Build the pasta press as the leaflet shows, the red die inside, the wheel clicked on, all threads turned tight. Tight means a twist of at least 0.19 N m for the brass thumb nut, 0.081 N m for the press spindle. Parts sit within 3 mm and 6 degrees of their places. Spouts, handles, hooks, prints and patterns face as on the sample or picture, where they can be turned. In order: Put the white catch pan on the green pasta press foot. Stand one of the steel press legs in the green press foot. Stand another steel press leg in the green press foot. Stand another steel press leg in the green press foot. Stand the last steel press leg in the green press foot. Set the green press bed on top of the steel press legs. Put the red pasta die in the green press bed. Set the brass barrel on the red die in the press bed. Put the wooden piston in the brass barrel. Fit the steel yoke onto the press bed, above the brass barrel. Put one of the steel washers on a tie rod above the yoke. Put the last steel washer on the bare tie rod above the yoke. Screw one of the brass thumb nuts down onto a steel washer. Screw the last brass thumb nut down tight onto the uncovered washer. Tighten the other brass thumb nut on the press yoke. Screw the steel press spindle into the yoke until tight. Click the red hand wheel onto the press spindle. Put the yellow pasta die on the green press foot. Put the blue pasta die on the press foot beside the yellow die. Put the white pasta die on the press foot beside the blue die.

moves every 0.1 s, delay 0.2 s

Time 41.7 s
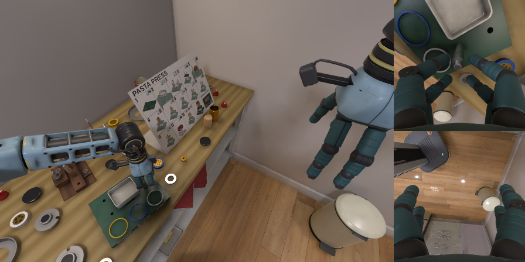C548 R558560296500600500544500590111t519434631i519566631m481566631r481434631e620538267 L457646325501600496476504597025t519520631i519480631m481480631r481520631e398565284 E496548

hold
L499484499
L497469499t500501500i500499500m500498500r500502500
L486458501
L473459503501500500500m500499500r500501500
L456469506
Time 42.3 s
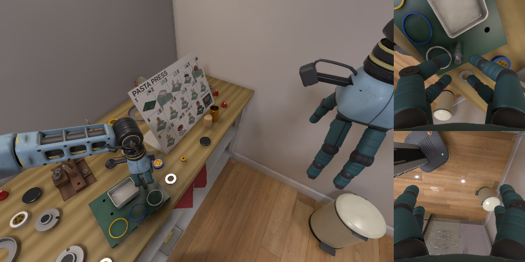C548 R558560296500600500544500590111t519434631i519566631m481566631r481434631e620538267 L456638325501600497476503597026t519521631i519479631m481479631r481521631e396561282 E496548

L445480509
L438491509500501501500
L437496510
L436498510501501501500
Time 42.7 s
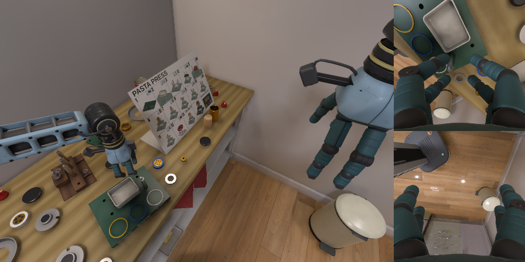C548 R558560296500600500544500590111t519434631i519566631m481566631r481434631e620538267 L439629328501600498477503597027t519521631i519479631m481479631r481521631e388558274 E496548

L436498510e487496480
L436498509e489495482
L437498509
L437499509501501501500
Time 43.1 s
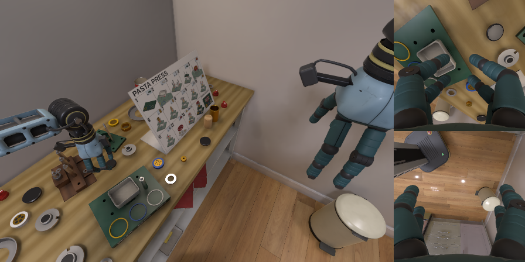C548 R558560296500600500544500590111t519434631i519566631m481566631r481434631e620538267 L417629332501600498478502597027t519521631i519479631m481479631r481521631e383557266 E496548

L437500509
L439504509
L443509509501500501500
L455516507
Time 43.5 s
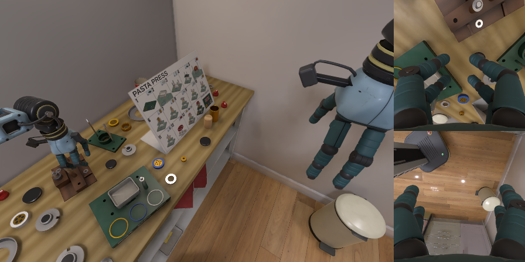C548 R558560296500600500544500590111t519434631i519566631m481566631r481434631e621538267 L395629336501600499479502598027t519521631i519479631m481479631r481521631e381557263 E496548

L469521504
L484517502
L494509500501500501500
hold
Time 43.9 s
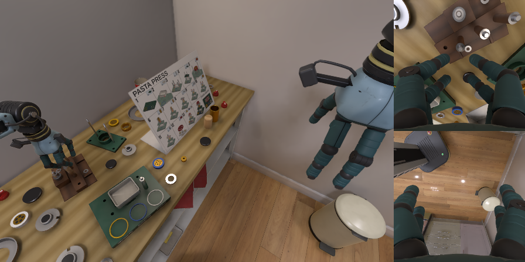C548 R558560296500600500544500590111t519434631i519566631m481566631r481434631e621538267 L382635338501600499478501598027t519521631i519479631m481479631r481521631e382559264 E496548

hold
hold
hold
hold
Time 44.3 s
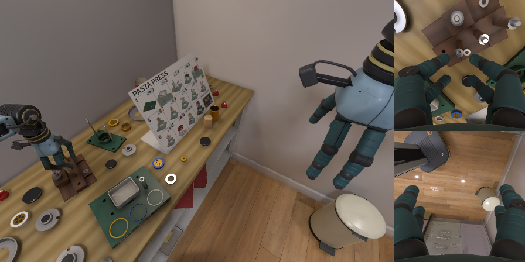C548 R558560296500600500544500590111t519434631i519566631m481566631r481434631e621538267 L382636338500600500478500598027t519521631i519479631m481479631r481521631e382559264 E496548

hold
L502499499
hold
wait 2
L501507499
